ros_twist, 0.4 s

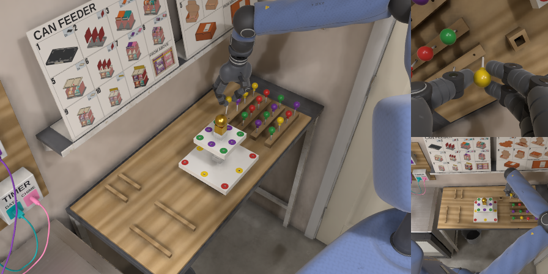R 893 -121 141, 16 4 -99, 12 99 6, 13, tips 0 -18 176, 15 17 178, -15 18 178. Base. Camera -127 400 1091, 65 -27 -71, -38 -92 1

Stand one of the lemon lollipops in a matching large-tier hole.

twist: {linear: {x: -0.084, y: 0.212, z: 0.045}, angular: {x: -0.06, y: -0.02, z: -0.36}}
gripper: {position: 0.000}
thumb: {thumb_x: 0.000, thumb_y: 0.008, thumb_z: -0.002}
index: {index_x: 0.000, index_y: -0.008, index_z: -0.002}
middle: {middle_x: 0.000, middle_y: -0.008, middle_z: -0.004}
cmd_vel: {linear: {x: 0.000, y: 0.000}, angular: {z: 0.000}}
